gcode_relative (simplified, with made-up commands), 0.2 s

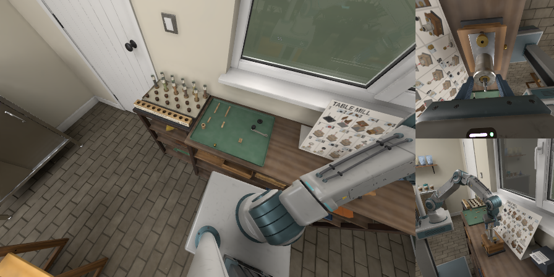R 402 -434 181, 3 45 -89, -100 4 -1, 52. Base. Camera -14 173 755, 47 18 -87, 35 -94 0

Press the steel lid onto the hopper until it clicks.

G91 G1 X0.0 Y0.0 Z-0.7 A0.0 B0.0 C0.0 S42.1
